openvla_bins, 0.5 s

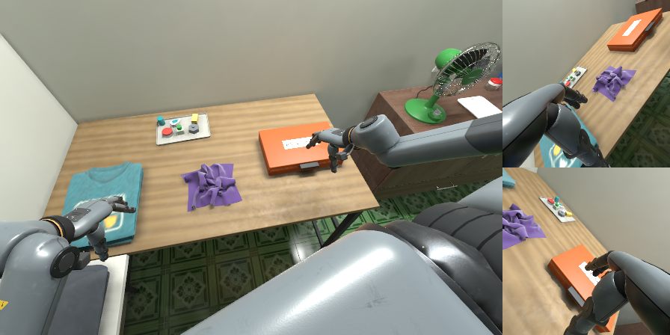R 236 -37 739, 0 58 81, -47 -72 51, 96, tips 17 -13 122, 29 106 124, 6 107 125, -18 107 121. L -328 153 539, 0 60 80, -13 79 -60, 96, tips 17 13 122, 29 -106 123, 6 -107 125, -18 -107 121. Base. Camera 800, 0 -59 -81

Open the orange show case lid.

128 128 128 128 128 128 255 128 128 128 128 128 128 128 128 128 128 128 128 128 128 128 128 128 128 255 128 128 128 128 128 128 128 128 128 128 128 128 213 128 129
